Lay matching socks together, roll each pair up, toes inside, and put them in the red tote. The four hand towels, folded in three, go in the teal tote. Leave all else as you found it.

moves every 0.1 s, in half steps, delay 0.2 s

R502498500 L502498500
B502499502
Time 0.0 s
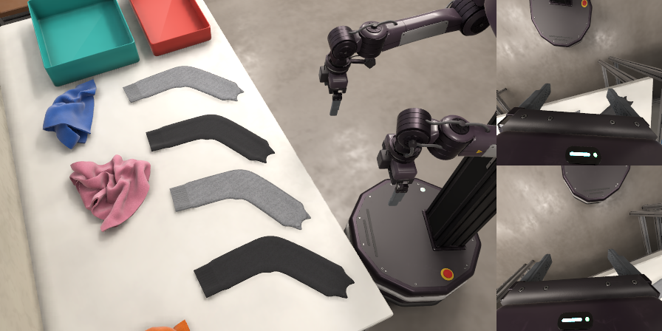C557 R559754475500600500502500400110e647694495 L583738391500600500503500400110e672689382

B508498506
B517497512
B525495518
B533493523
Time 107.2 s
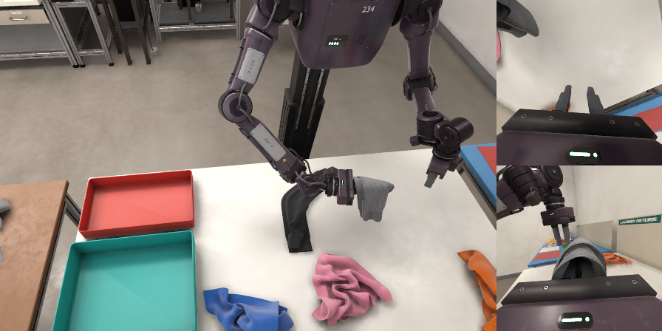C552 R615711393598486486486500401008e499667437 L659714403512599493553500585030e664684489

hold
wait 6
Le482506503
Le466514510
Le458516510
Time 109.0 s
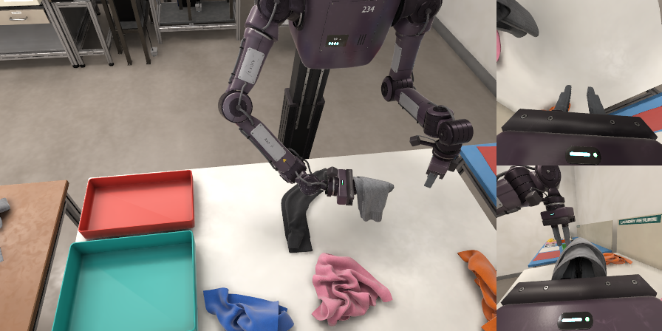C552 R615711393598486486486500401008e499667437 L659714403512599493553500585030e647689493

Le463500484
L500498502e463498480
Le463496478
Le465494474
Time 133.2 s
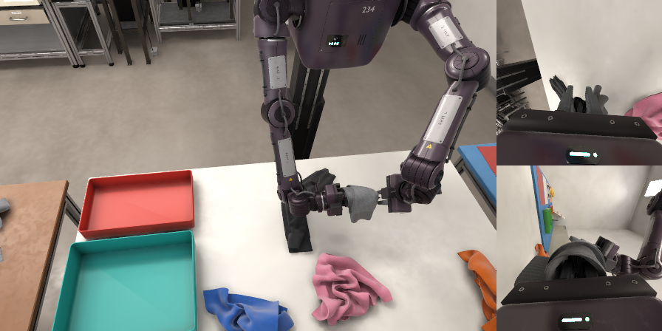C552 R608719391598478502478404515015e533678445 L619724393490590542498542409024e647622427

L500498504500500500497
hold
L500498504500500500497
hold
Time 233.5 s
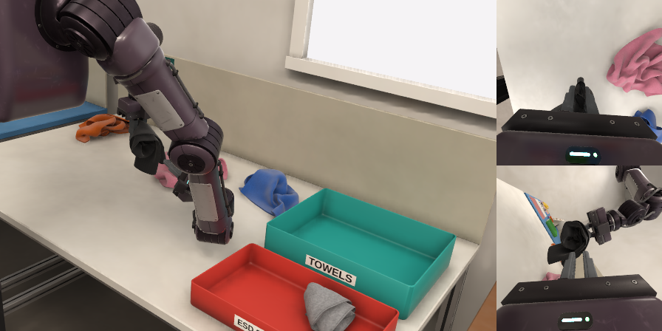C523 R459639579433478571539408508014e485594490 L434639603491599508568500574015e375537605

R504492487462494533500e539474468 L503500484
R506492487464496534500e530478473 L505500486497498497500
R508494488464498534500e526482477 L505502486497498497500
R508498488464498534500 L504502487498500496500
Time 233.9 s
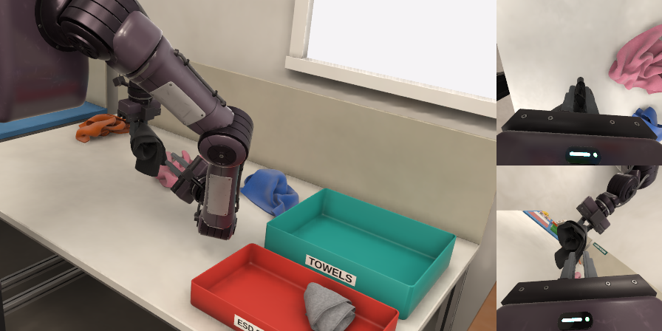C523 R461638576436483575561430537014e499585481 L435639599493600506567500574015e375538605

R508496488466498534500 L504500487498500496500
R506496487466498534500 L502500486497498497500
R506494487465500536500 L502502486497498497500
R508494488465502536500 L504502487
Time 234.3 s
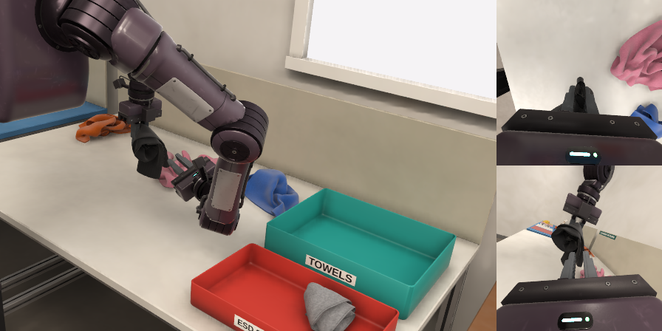C523 R463638574438487578574457552014e503582477 L437640597495600505566500575015e374539605

R508496488467502537500 L504500487497500497500
R508496488467502537500 L505500486498498496500
R508496488467502537500 L502500486498498496500
R507496490468502536500 L504500487
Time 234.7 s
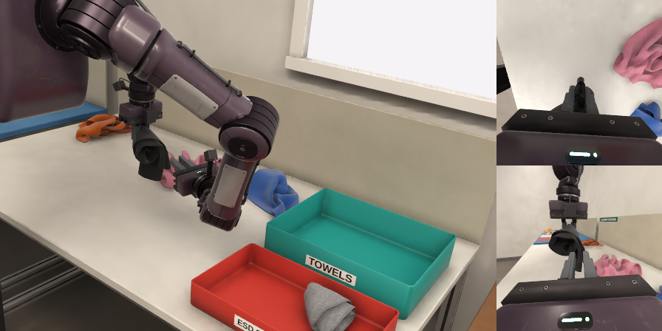C523 R465637571442493581582499558014e507577470 L438641594497600502566500575015e374540605

R507498490469502537500 L504500487497498497500
R508496488468504538500 L504502487497498497500
R508496485467508537500 L502502486
R511494485469514534500e509484475 L503502481498500496500
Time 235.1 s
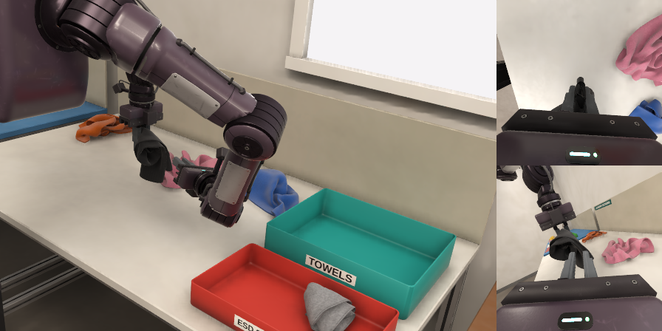C523 R468637569445497584577537552014e509574464 L439641591499600501564500576015e374541605

R515494484471520533500 L504502477
R517494481471522533500 L504502477499498499500
R519494476471524533500 L506502476499498499500
R520496475471524533500 L507504474
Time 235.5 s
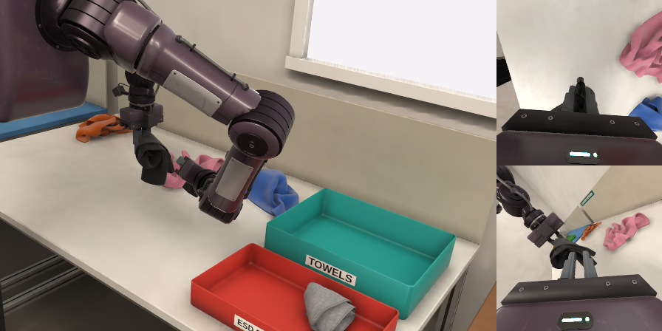C523 R470636567454504589570563534014e511571459 L440642588501600500564500576015e374542604

R520494475471522533500 L508504473498500496500
R521494473469522534500 L508504473e515502495
R521494473471522533500 L506504473499498499500
R523494472471522533500 L506504473499498499500
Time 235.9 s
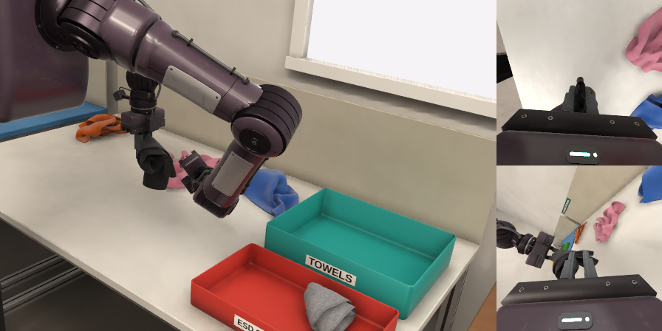C523 R475635561468515593554584505014e512566449 L443643582502600498564500577015e377543604

R521494471471524533500 L504504474
R524494470473528533500 L504504477500500497500
R525492469479530532500 L504502477498498496500
R528490466480532531500 L504502477
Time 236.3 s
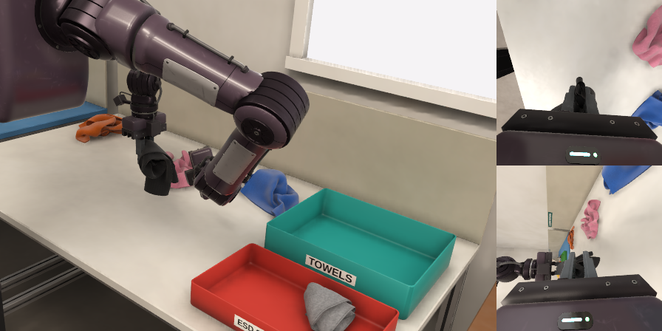C523 R481634555479530593529593477014e513559440 L445644577503600497563500577015e380544603

R531488466483536531500 L506504478499500499500
R533488463483536531500 L506504478499500499500
R535488461483536531500 L505502480
R535488461483536531500 L503502479500498497500
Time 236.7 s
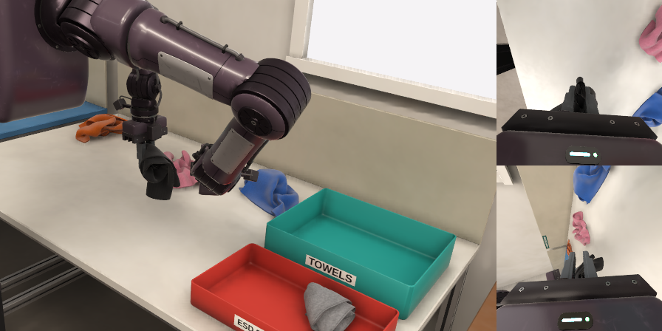C523 R489632547495542590494590457014e511551430 L447645571505600496563500578015e382546601

R533490463483536531500 L503502479
R531490463483536531500 L505502480497500497500
R529490464483536531500 L505502480
R527494467483536531500 L503504481499498499500
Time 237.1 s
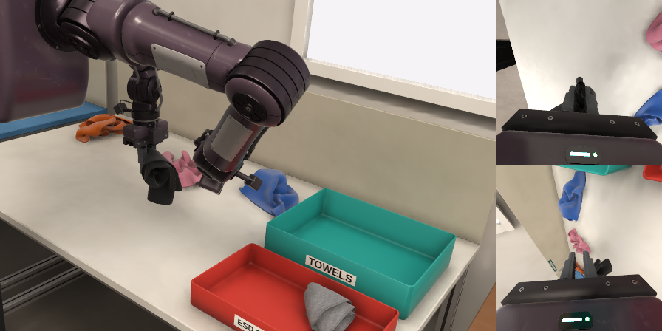C523 R496630540506553585465580452014e509545425 L448646567506600496562500578015e383547601

R524496470483536531500 L503504481500498497500
R518498474486536530500 L505502480
R516500477489538528500 L503502479499500499500
R514500478490542526500 L502502480
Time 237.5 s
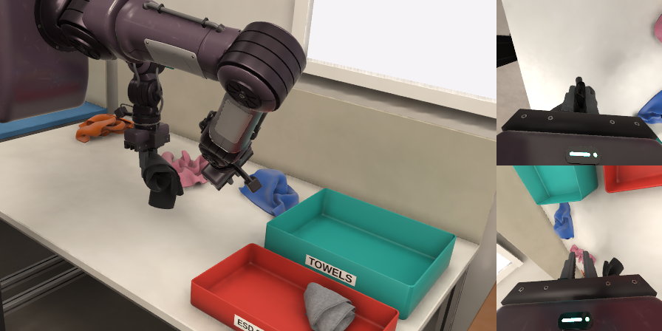C523 R503629532514566574435562457014e506539420 L450647563507600495562500579015e385549600

R512500481491544525500 L505502480499498499500
R512502481494544524500 L505502480500498497500
R509502481494544524500 L503502481
R509500481493544523500 L505502480499500499500
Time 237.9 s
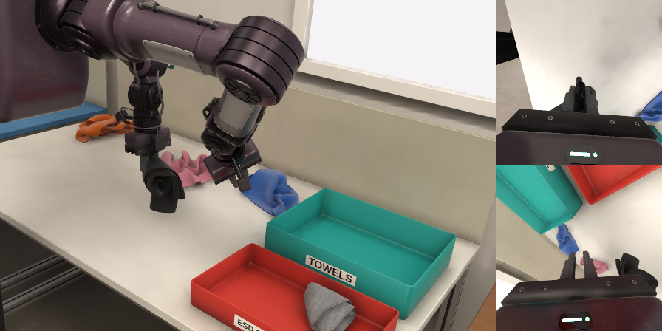C523 R507629528522575563413544477014e506537419 L451648558508600494561500579015e387551598

R508500483493544523500 L505502480497500497500
R509502484494544524500 L503502481e511500494
R506502484494544524500 L503502481500498497500
R502502486493544523500 L503502481
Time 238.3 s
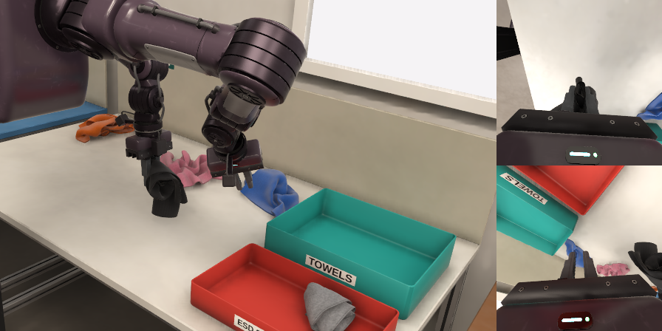C523 R509630524526582551404527507014e507538421 L453648554509599493561500579015e389552597

R501500487493544523500 L503504479499498499500
R499500489494546524500 L503502481
R500500492493542523500 L503502484499500499500
R497502494494534519500e517506534 L502502486
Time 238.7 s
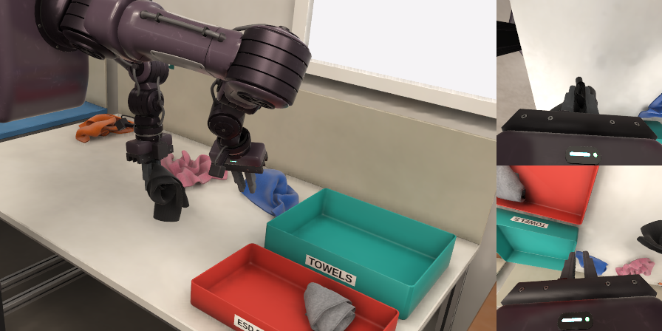C523 R511630520525590536409508542014e510541426 L454650549510599492560500580015e392553595

R496500496496524513500 L501500490500500497500
hold
R496500496499502501500
hold
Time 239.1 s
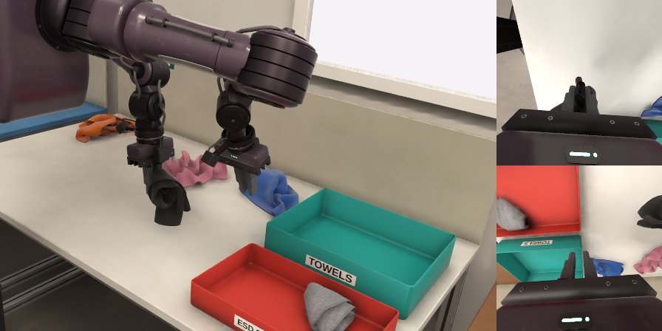C523 R511631519521594528420500560014e512541430 L455650547511599492561500580015e393554595

R497498500
hold
hold
R496498502
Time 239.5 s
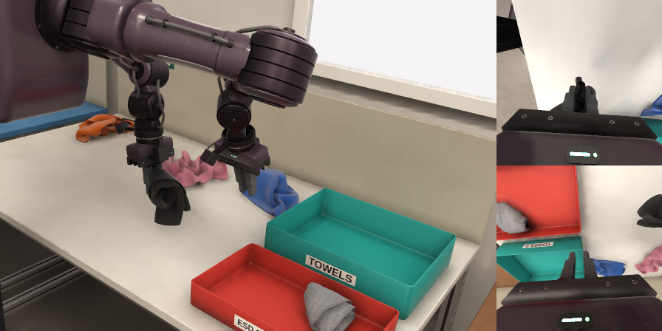C523 R511631519521594527421500561014e512541430 L455650547511599492561500580015e393554595

R494500503 L496500502
hold
hold
R497498500
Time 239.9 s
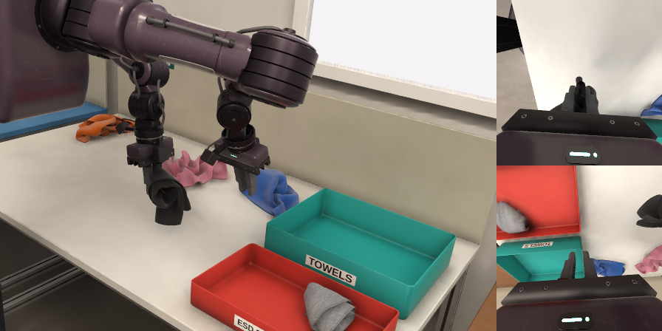C523 R511631519521594527421500561014e512542431 L455650547511599492561500580015e393554595

hold
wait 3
B499496500
B498488500
B497479500
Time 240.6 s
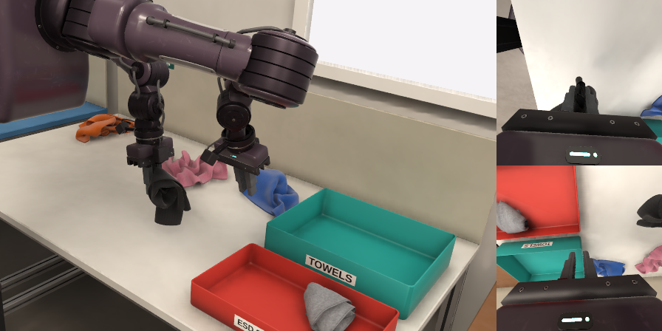C523 R511631520521594527421500561014e512542431 L455650547511599492561500580015e392554595

B496471500
B495464500
B494458500
B493454500
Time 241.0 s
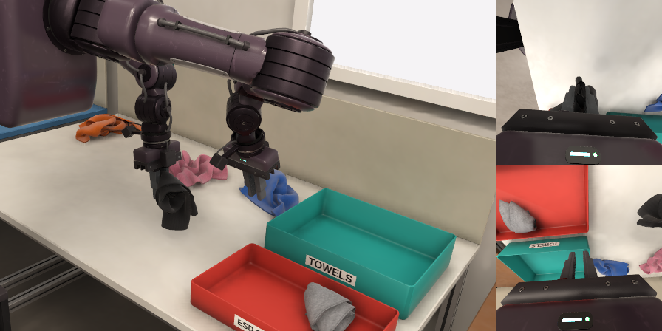C523 R518631513521594527421500561014e518542425 L462650540512599491561500580015e398554589

B493450501
B492447501
B492445501
B492445500
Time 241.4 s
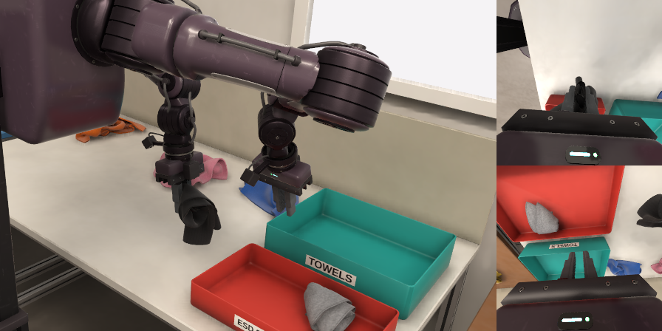C523 R533631497521594527420500561014e533542411 L477650525511599492560500580015e413554574

B492447500
B493450500
B493453500
B494458500
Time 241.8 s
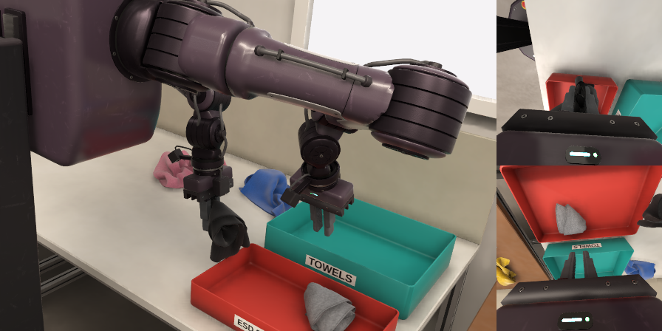C523 R550631480520594528421499561014e550542393 L494650507511599492560500580015e429554557

B495464501
B496472500
B497480500
B498488500
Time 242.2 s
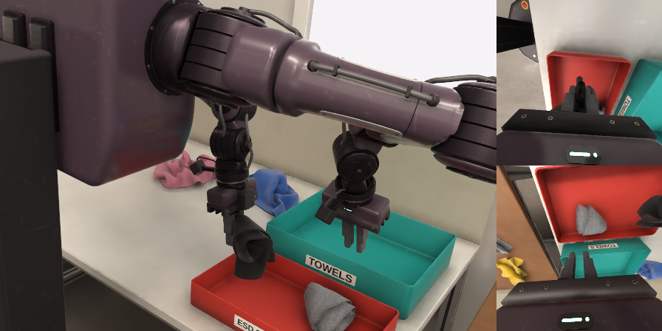C523 R563631467520594528420499560014e563542380 L507650495511599492560500580015e442554543

hold
hold
hold
hold
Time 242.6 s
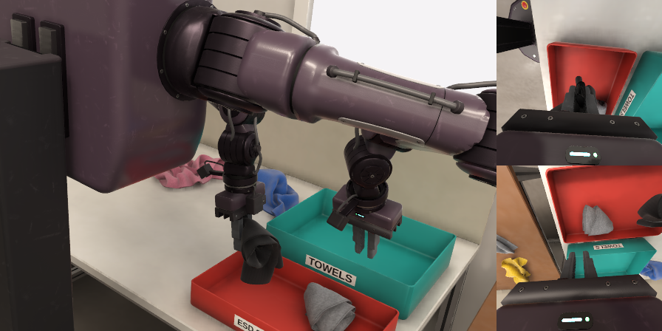C523 R565631464520594528420499561014e568542376 L510650491511599492560500580015e446554539

hold
hold
hold
hold
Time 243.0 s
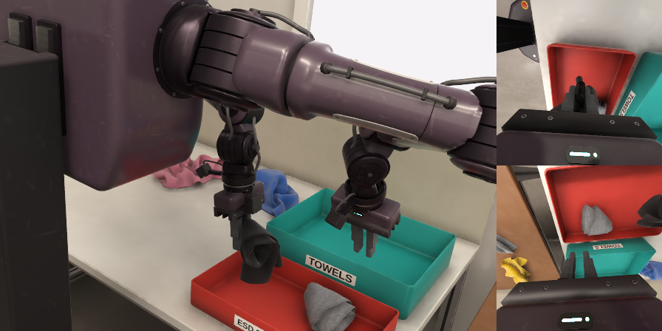C523 R565631464521594528420500560014e567542376 L509650492511599492560500580015e446554539

hold
hold
hold
hold
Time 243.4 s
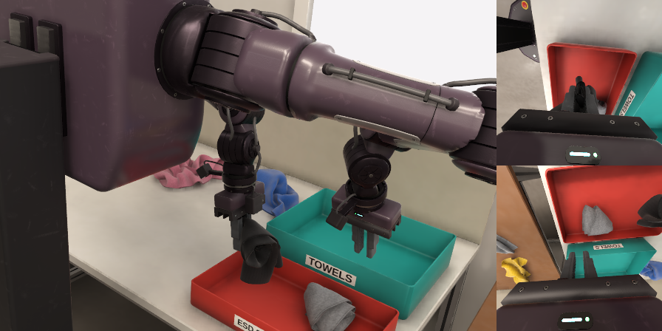C523 R565631464521594527420500561014e567542376 L509650492511599492560500580015e446554539

L498512493497500500500
L498528487494500500500
L495540485493502499500
L495546488492502500500
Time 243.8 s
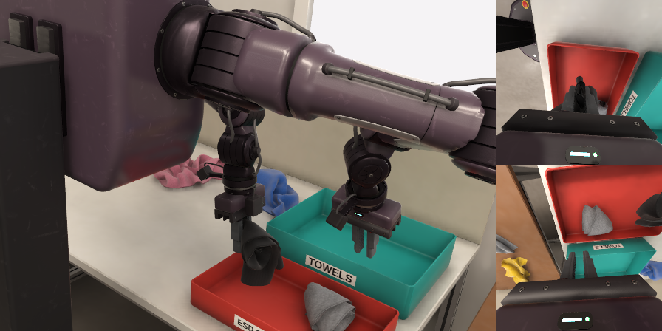C523 R565631464520594528420500561014e567542376 L510652491511599490560501580015e447555539

L497540494
L500532503497500500500
L505526507
L508522510
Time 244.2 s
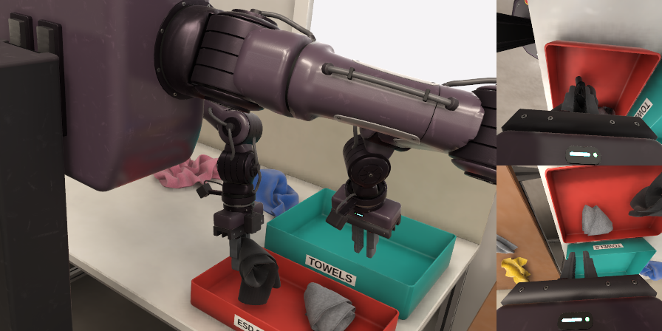C523 R565631464521594527420500561014e567542376 L510661489510598485561505579015e446561537

L506520511
L506520514499500499500
L508518515
L508518515503498497500
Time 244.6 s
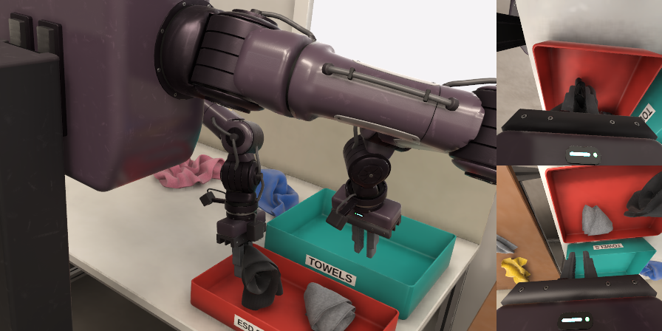C523 R565631464520594528420500561014e567542376 L511667491510598485561506579015e447563535

L509518514507498495500
L511516515508498494500
L512514519508498494500
L514514521508498494500e510500492
